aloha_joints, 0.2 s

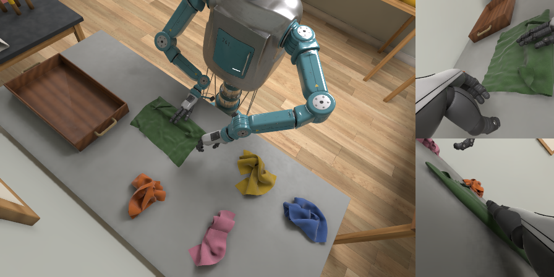R joints 45 23 -102 101 -31 -85 106, 422 -54 767, 47 1 -88, 88 0 47, 30, tips 56 104 75, 27 143 97, 5 153 102. L joints 88 48 -104 97 74 -34 11, 525 177 888, -1 0 -100, -71 70 1, 40, tips 15 -20 124, 21 -74 125, 4 -75 126. Torso joints 325. Base. Camera 949 357 1792, -44 -20 -87, -60 79 12
[1.529, 0.840, -1.823, 1.696, 1.299, -0.589, 0.192, 0.41, 0.015, -0.020, 0.124, 0.021, -0.074, 0.125, 0.004, -0.075, 0.126, 0.780, 0.396, -1.784, 1.758, -0.538, -1.481, 1.852, 0.31, 0.056, 0.104, 0.075, 0.027, 0.143, 0.097, 0.005, 0.153, 0.102, 0.325, 0.000, 0.000, 0.000]

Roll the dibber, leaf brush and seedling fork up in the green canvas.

[1.528, 0.840, -1.823, 1.695, 1.299, -0.589, 0.192, 0.42, 0.015, -0.020, 0.124, 0.021, -0.074, 0.125, 0.004, -0.075, 0.125, 0.785, 0.394, -1.776, 1.744, -0.531, -1.464, 1.852, 0.31, 0.056, 0.104, 0.074, 0.027, 0.143, 0.097, 0.004, 0.153, 0.102, 0.325, 0.000, 0.000, 0.000]
